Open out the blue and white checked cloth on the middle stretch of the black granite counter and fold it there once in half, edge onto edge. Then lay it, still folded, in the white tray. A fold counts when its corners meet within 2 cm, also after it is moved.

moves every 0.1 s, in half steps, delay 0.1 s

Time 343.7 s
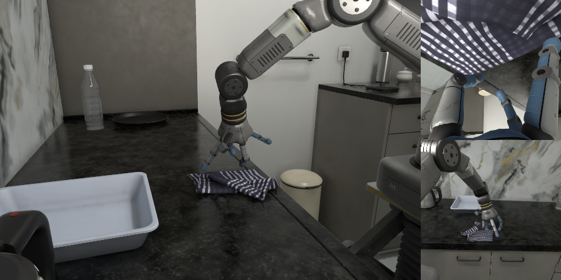C516 R517568445511592538462468587034t500476623i596500609m500524623r404500609e566478410

R502508501
R502502501
R502502501
hold
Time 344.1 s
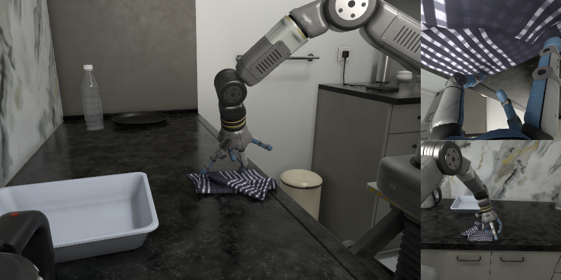C516 R517571445512592538465468588034t500477623i597500608m500524623r404500609e565480410

hold
R502500501501496498500
R497502501501488498500
R492502504501480498500t500499501
R490502505501472498500i498500501
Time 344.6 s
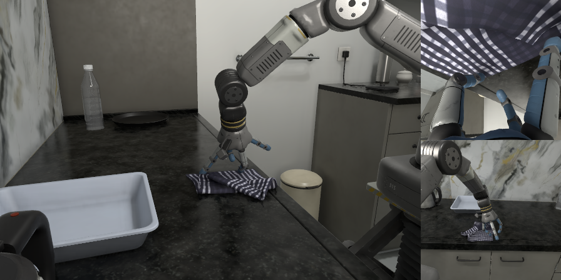C516 R516571445509592538460468586033t500477623i597500608m500524623r404500609e565480410

R490502505501466498500
R488502504501464498500
R488504504501464498500
R488504504501464498500t500498500
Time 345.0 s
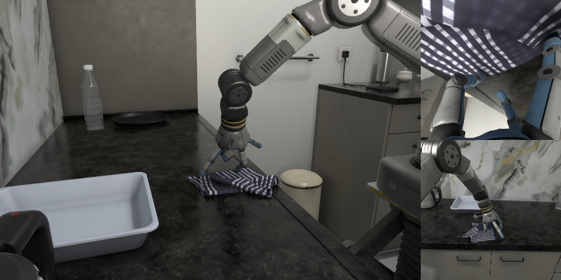C516 R513571446500592540441468574033t500477623i596500608m500524623r404500609e566478410

R488502504503464499500i498500502
R488502504503464499500
R488504504501466498500t500497501
R489504502501466498500i498500502
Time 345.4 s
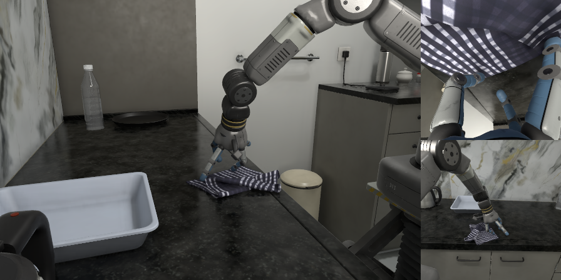C516 R510571446489592538424468556034t500477623i596500608m500524623r404500609e567477410

R489502502503464499500
R491504501503464499500
R491504501501464498500
R491504501501464498500
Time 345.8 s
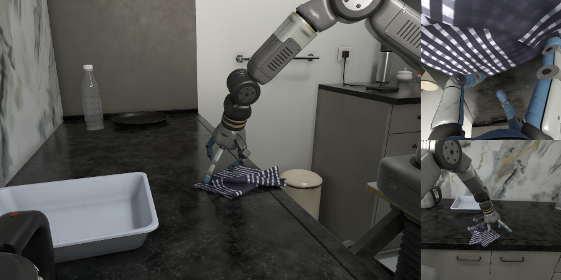C516 R507571446480592535412468535034t500476623i597500608m500524623r404500609e568476412

R489504500503464499500i498500502
R492502499503464499500
R492504497503464499500
R492504497502464501500
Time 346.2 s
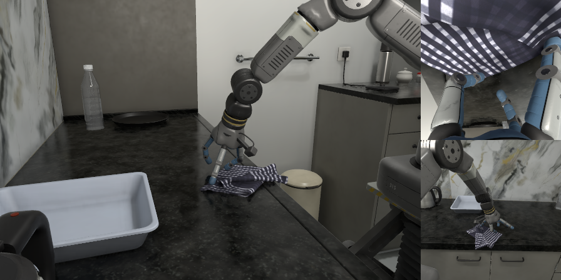C516 R504571446472592528406468511034t500476623i597500608m500524623r404500609e569475413

R492502497502464501500
R493504495503464499500t500498502
R495504496503464499500i498500502
R498504495503464499500
